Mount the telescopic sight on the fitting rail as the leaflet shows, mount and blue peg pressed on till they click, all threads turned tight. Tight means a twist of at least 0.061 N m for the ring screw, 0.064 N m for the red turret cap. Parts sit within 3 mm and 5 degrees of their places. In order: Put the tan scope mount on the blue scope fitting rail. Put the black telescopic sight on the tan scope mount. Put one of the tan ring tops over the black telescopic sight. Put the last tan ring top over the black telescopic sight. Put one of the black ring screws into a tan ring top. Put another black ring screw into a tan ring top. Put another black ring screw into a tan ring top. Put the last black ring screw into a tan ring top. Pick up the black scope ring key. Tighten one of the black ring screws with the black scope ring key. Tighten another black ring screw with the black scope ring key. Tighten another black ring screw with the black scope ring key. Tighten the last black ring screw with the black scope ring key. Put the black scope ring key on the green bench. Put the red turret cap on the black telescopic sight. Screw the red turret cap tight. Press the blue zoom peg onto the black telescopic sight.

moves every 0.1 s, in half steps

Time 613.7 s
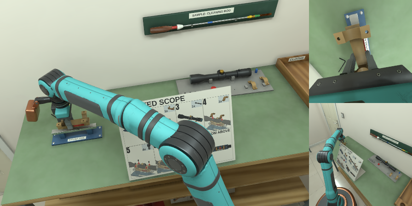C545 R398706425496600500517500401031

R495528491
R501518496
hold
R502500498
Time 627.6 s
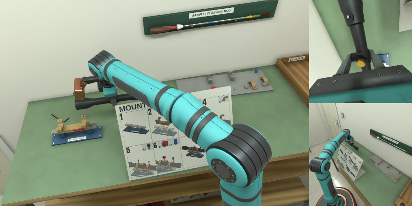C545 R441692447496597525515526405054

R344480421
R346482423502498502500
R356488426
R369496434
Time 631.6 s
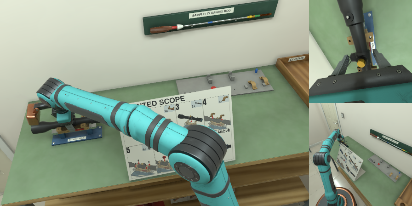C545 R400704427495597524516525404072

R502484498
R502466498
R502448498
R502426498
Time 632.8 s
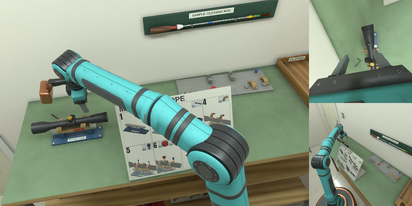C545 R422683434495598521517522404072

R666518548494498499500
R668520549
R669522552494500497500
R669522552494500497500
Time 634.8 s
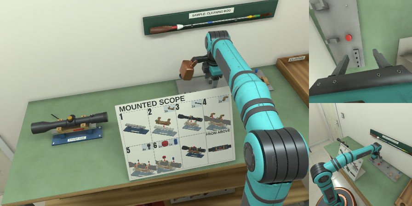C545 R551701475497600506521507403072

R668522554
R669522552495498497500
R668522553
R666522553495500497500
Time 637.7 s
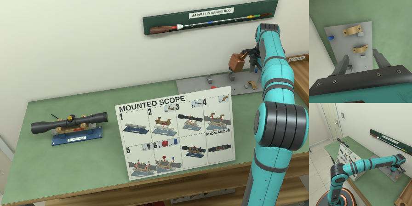C545 R608709493500600500523500403072

R494542499
R494556499
R494558499
R497552497
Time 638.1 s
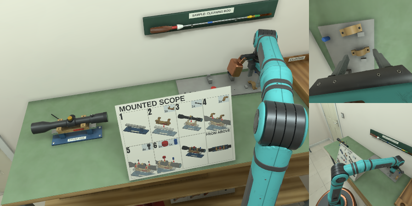C545 R608717494500600500523500403072

R499538498
R499524498
hold
hold
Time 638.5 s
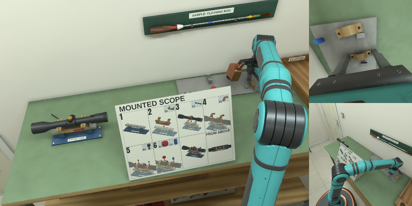C545 R608723493500600500523500403072

hold
hold
R499496498500498500496
hold
R499496498500500500496
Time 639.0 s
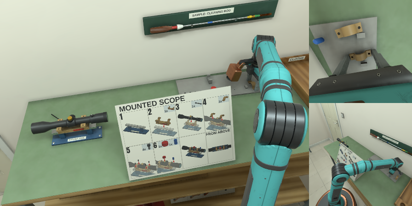C545 R607723493500600500524500403068

R499498498500500500496
R499498498500500500496
R498498500500500500496
R498496500500500500496
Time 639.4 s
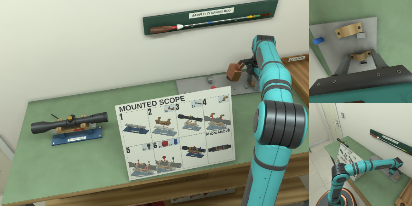C545 R607723493500600500524500403062

hold
R499496498502500500496
hold
hold
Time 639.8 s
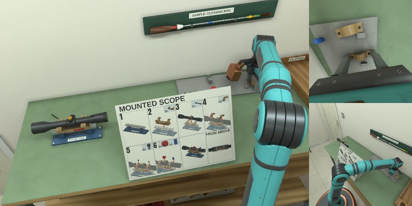C545 R607723494500600500524500403061

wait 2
R499494498
R499488498
R497478497
R491470496
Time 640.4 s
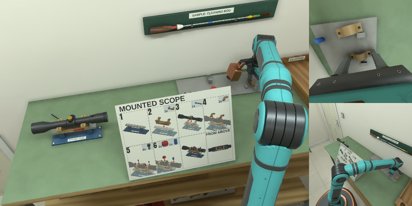C545 R607722493499600500524500403061

R474462489
R453458482
R424458473
R398460465500502500500
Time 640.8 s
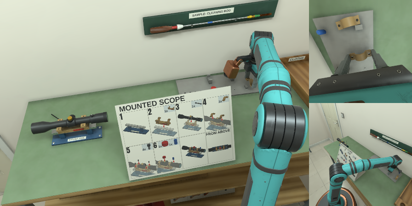C545 R602716491500600500524501403061

R372464458
R353466452
R342470448
R336470445
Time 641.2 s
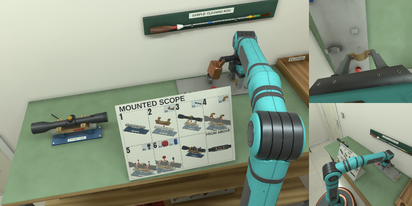C545 R580711485500600501523500403061

R335470443500502502500
R335470443
R335470443
R334472444
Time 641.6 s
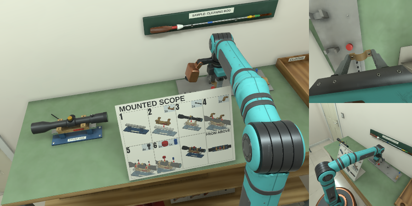C545 R554707476500600500522500402061

R334472444500502502500
R334470444
R334470445
R336470444
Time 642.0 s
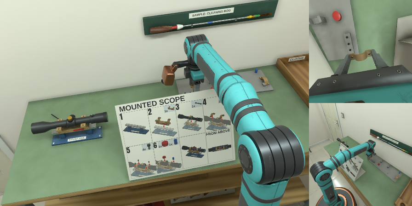C545 R532703469500600500521500402061

R336470444500502502500
R336470446
R334472446
R334472445
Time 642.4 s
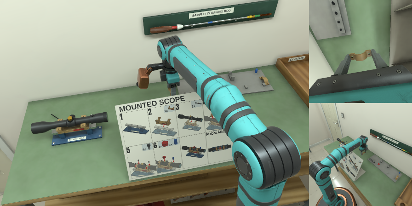C545 R503698459500600500520500402061

R334472443500502502500
R336470444
R336470444
R336470445
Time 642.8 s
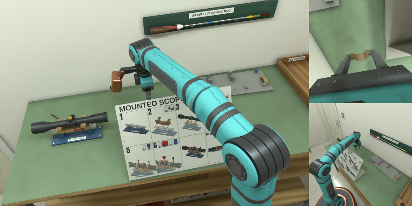C545 R480695452500600500519500402061

R336472445
R335472445500502502500
R335472445
R335470446
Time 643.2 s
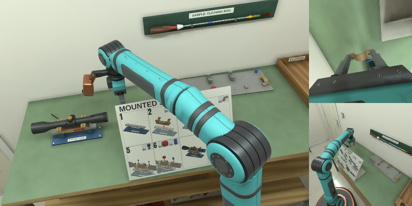C545 R451690442500600500519500402061

R335470446
R335470445500502502500
R335472445
R338472444
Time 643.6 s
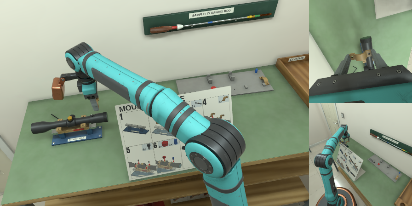C545 R428686435500600500518500402061

R339474445
R345478448
R362492453500502502500
R383508459
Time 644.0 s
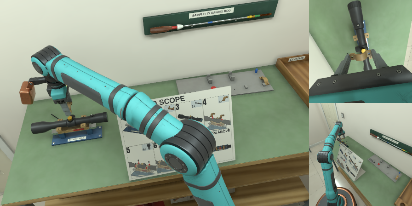C545 R400683426500600500517500402061

R412522468
R439530477
R464530486
R483528491500500500500
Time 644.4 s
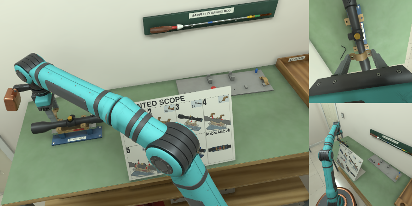C545 R387687422499600500517500401061

R497518495
hold
hold
hold
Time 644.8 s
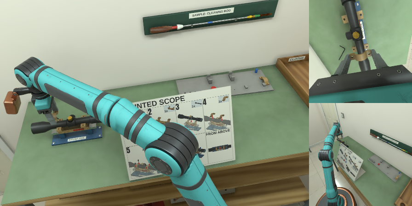C545 R387690422499600500517500401061

hold
hold
hold
R506496499
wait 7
R502506498
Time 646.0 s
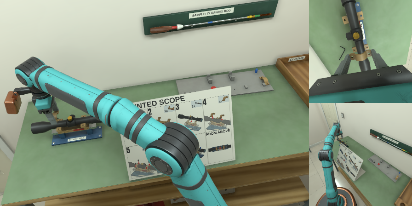C545 R387690422499600500517500401061

R502518498
R502536498
R502546498
R502548498
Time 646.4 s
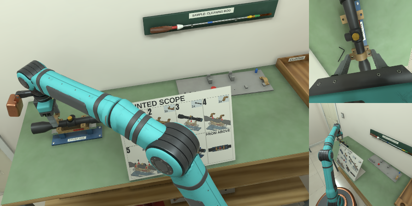C545 R387693422500600500517500401061

R504540499
R502528498
R502518498
hold
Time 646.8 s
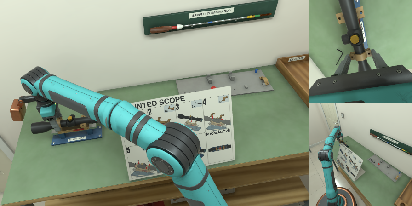C545 R387700422500600500517500401061

R502502498
hold
hold
R502498498500500502510
hold
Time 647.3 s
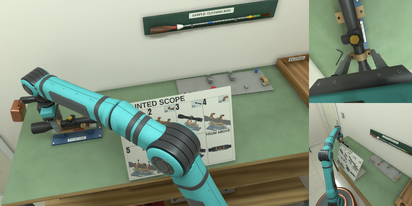C545 R387701422499600500517500401070

hold
hold
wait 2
R502492498
R502484498
